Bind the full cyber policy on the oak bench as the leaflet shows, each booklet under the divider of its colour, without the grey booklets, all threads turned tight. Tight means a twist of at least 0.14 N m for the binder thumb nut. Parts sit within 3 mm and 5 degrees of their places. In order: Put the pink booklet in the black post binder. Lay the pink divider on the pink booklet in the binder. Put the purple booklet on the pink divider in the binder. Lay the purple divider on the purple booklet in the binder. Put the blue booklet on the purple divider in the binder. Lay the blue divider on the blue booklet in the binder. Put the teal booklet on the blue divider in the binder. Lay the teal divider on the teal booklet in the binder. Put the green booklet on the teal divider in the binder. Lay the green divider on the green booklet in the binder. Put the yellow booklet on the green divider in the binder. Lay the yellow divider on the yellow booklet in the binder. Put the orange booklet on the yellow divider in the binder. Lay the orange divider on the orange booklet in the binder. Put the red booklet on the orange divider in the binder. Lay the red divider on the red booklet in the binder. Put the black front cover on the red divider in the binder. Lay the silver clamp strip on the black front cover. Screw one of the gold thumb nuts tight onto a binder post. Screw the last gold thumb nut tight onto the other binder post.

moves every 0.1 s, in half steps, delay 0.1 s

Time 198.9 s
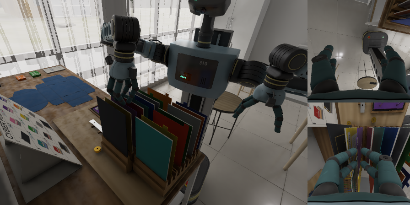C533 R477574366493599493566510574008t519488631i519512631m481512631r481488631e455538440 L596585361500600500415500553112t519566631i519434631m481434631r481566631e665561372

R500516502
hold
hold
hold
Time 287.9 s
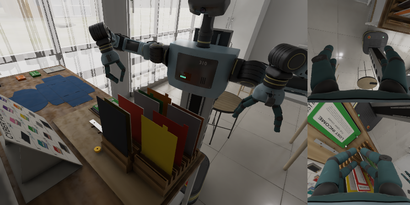C533 R463582426533593485593472525007t519488631i519512631m481511631r481488631e449560507 L596585361500600500415500553112t519566631i519434631m481434631r481566631e665560372

R573430440498458536500e462480360
R575440438498456536500e478464353
R580456436496456536500e493454363
R582478434496456536500e509442376
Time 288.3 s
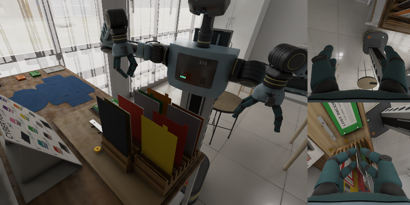C533 R475571415514599491587492549007t519488631i519512631m481511631r481488631e441557483 L596585361500600500415500553112t519566631i519434631m481434631r481566631e665560372

R584496432496458536500e522430391
R580516436498462532500e529426413
R569534444499470524500e530442430
R552550457497480516500e523468449
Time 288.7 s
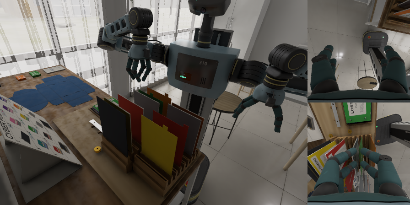C533 R489571403495599491571510569007t519488631i519512631m481512631r481488631e444546462 L596585361500600500415500553112t519566631i519434631m481434631r481566631e665560372

R536558472
R519556485
R508548494
R502536500
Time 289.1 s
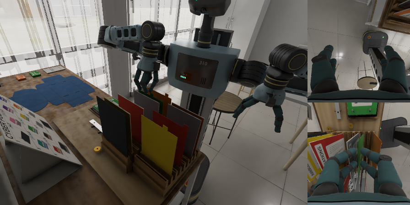C533 R495580397490599490566514574007t519488631i519512631m481512631r481488631e447543455 L596585361500600500415500553112t519566631i519434631m481434631r481566631e665561372

R500524502
R500514504
hold
R500502502
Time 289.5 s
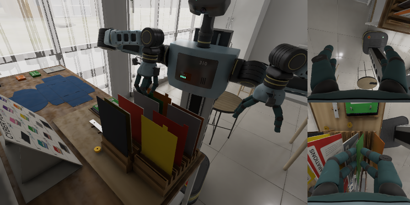C533 R496584397491599489566514573007t519488631i519512631m481512631r481488631e446545455 L596585361500600500415500553112t519566631i519434631m481434631r481566631e665561372

hold
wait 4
R498500504
hold
hold
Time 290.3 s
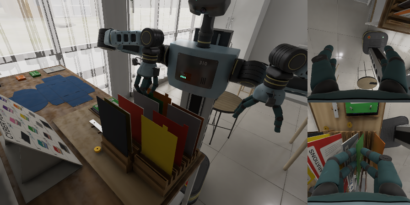C533 R495585397491599489566514573007t519488631i519512631m481512631r481488631e446545455 L596585361500600500415500553112t519566631i519434631m481434631r481566631e665561372

R500500504
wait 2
Rt500505500i500496500m500495500r500504500
hold
Rt500505500i500496500m500495500r500505500
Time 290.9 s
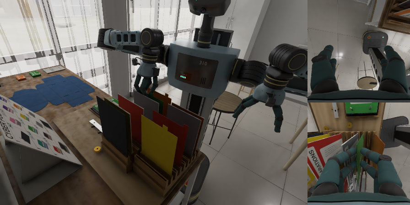C533 R495585397491599489566514573004t519490631i519510631m481510631r481490631e446545455 L596585361500600500415500553112t519566631i519434631m481434631r481566631e665561372

Rt500505500i500495500m500495500r500505500
R500494502502500500500t500504498i500495498m500494497r500505498
R500484502502500498500t500513493i500481490m500480489r500518490
R500466502504500496500t500521486i500470479m500468477r500530479
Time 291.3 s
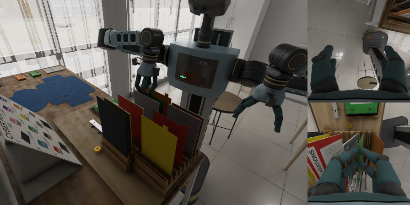C533 R495584397491599490566514574000t519493631i519507631m481507632r481493631e446545455 L596585361500600500415500553112t519566631i519434631m481434631r481566631e665561372

R498446504506500494500t500523485i500467476m500466475r500532476
R487436513505500490500
R468438530501500488500i500469477
R443448551495500484500r500531477
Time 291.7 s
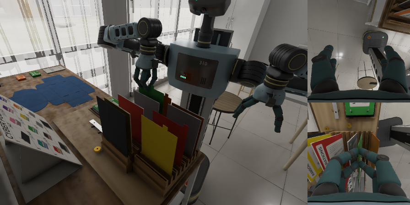C533 R494575398495600493567508574000t519495630i519506630m481506630r481495630e447543455 L596586361500600500415500553112t519566631i519434631m481434631r481566631e665561372

R420462574489500481500t500521487
R405474587485500481500
R399480593483500481500
R399482595483500479500
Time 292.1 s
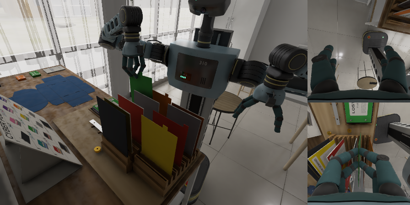C533 R481569410507599485567506574000t519495630i519506630m481506630r481495630e443548474 L596585361500600500415500553112t519566631i519434631m481434631r481566631e665561372

R399482593483500479500
R399482593483500479500
R399482593483500481500
R407488585485502479500
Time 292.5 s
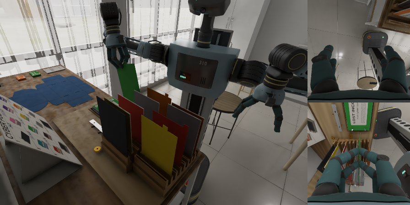C533 R463565426520595474568506573000t519495630i519506630m481506630r481495630e446557500 L596585361500600500415500553112t519566631i519434631m481434631r481566631e665561372

R422498570491508475500
R443512551498512472500
R464526532504516466500
R479536519510520464500e511512519
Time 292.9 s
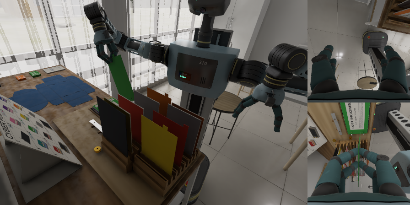C533 R450565438533589468572498570000t519495630i519506630m481506630r481495630e452561513 L596585361500600500415500553112t519566631i519434631m481434631r481566631e665561372

R485540513512522463500e509512515
R487542513512522461500e507510512
R489542513512522461500e509506515
R489540511512522461500e509504515
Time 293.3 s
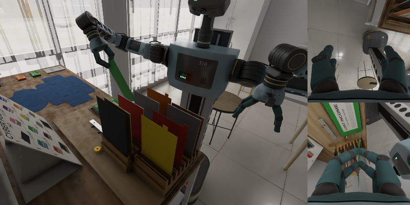C533 R448572440550581468577476559000t519495630i519506630m481506630r481495630e455563516 L596585361500600500415500553112t519566631i519434631m481434631r481566631e665561372

R489540511512522461500e507504512
R489542513510522460500e509504511
R489542513510522462500e510504509
R489542513510522462500e508502508
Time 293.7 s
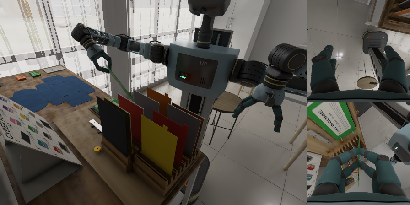C533 R446580442564569466575453547000t519495630i519506630m481506630r481495630e456564518 L596585361500600500415500553112t519566631i519434631m481434631r481566631e665561372

R489542513512522461500e506502504
R489542511512520461500e502504500
R489542511512520461500
R489542511510522462500
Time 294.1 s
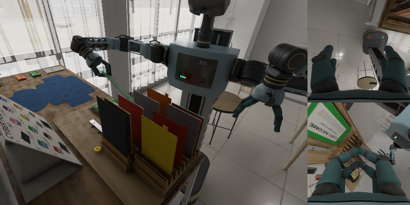C533 R444587444574554461566433533000t519495630i519506630m481506630r481495630e457564519 L596585361500600500415500553112t519566631i519434631m481434631r481566631e665561372

R491542514510522462500
R491540514512522461500
R491540514512522461500
R491542514512522461500
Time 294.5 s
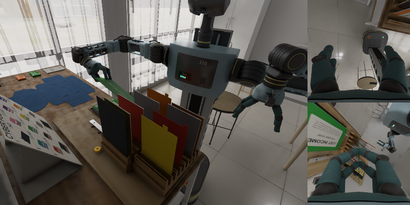C533 R442594446580538454552417520000t519495630i519506630m481506630r481495630e457565519 L596585361500600500415500553112t519566631i519434631m481434631r481566631e665561372

R491544514512522463500
R491542514510520462500
R491542514510520462500
R491542514510522460500
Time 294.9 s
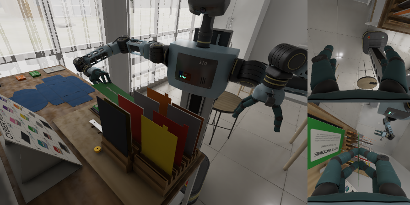C533 R440601448581522445532406509000t519495630i519506630m481506630r481495630e456565518 L596585361500600500415500553112t519566631i519434631m481434631r481566631e665561372

R491542512512522461500
R493542512512520465500
R495542510510516472500
R498538508505512480500t500520488i500468476m500467475
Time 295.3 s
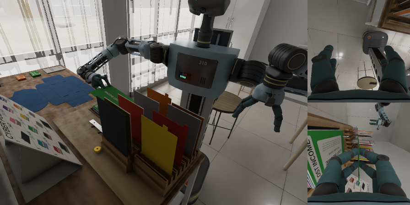C533 R438609449577507436509400500000t519495630i519506630m481506630r481495630e455565516 L596585361500600500415500553112t519566631i519434631m481434631r481566631e665561372

R500530504503506490500
R502518502
hold
hold
